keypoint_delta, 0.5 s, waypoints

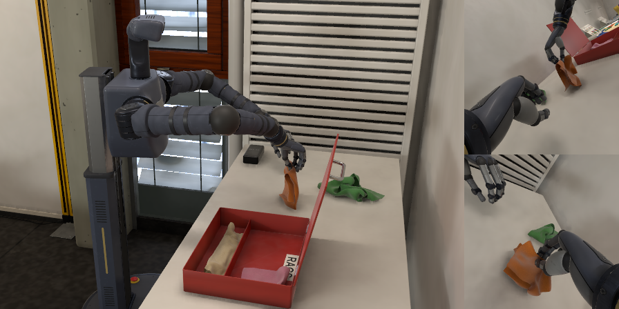R 228 808 1863, 8 100 4, 86 -9 50, 0, tips 16 41 124, 20 55 125, 4 56 125, -13 51 122, -28 52 109. L 208 844 2092, 22 81 -55, -47 58 67, 18, tips 15 -30 124, 21 -63 126, 4 -63 125, -12 -64 122, -28 -66 109. Base. Camera 1747, 0 38 93, 100 0 0

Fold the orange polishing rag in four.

R477476487503499500503499500t502521491i499488495m500493497r500499500l500500500 L500500500502497497498503503t500501500i500500500m500500500l500500500 B500500500
